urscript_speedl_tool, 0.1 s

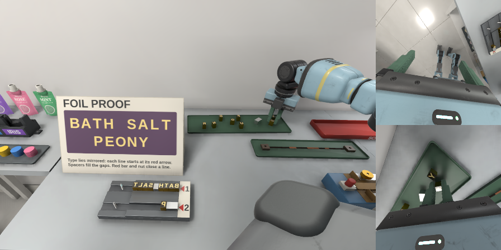R 355 425 584, -2 100 0, 78 2 -62, 16. L -317 147 -35, 0 100 -1, 76 0 65, 110. Base. Head -40 38. Camera 1253, 0 61 79, 100 0 0

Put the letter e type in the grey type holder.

speedl(in_tool([0.000, 0.000, -0.040, 0.00, 0.00, 0.00]), a=5) # right
rq_move(255) # right
speedl(in_tool([0.000, 0.000, 0.000, 0.00, 0.00, 0.00]), a=5) # left
rq_move(0) # left
set_base([0.000, 0.000, 0.00])
set_head([0.00, 0.00])
